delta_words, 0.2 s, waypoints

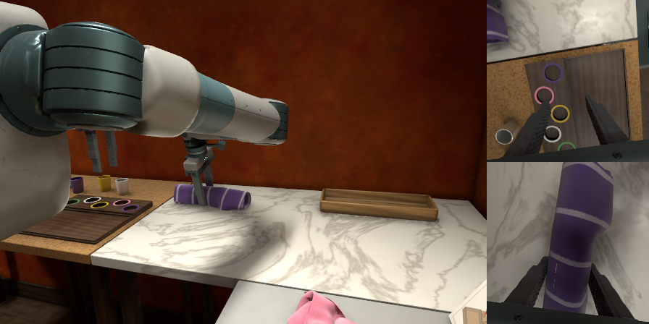R -143 396 1074, 8 97 23, -31 24 -92, 63. L -438 250 983, 0 100 0, -31 0 -95, 60. Base. Camera 422, -1 25 97, 100 4 0

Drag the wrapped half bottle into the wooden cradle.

R up 4 tipaway 0 close 10 L right 0 B500500500
